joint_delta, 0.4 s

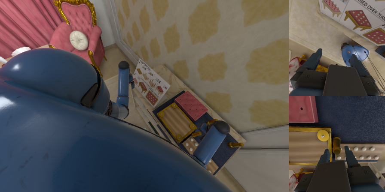R joints 7 -2 108 0 -106 4, 414 -254 137, 0 0 -100, -18 -98 0, 50. L joints 34 12 102 0 -114 -34, 427 448 199, 0 0 -100, 0 -100 0, 94. Torso joints 803. Base. Camera 84 37 916, 40 27 -87, 57 -82 0

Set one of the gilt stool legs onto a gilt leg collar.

R496492421496589498500 B500500500
